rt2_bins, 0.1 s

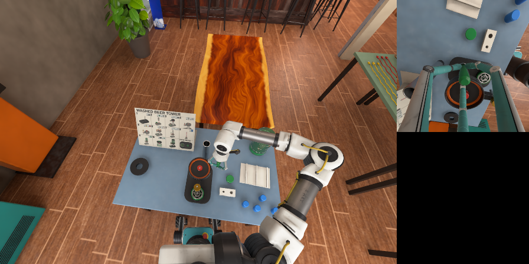R 450 -127 200, 1 -1 -100, -89 45 -1, 10, tips 0 -10 198, 10 6 199, -11 7 199. Base. Camera 113 -9 1110, 53 -1 -85, -2 -100 0

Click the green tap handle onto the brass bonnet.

0 118 138 134 128 128 128 255 128 128 128 128 128 128 128 128 128 128 128 128
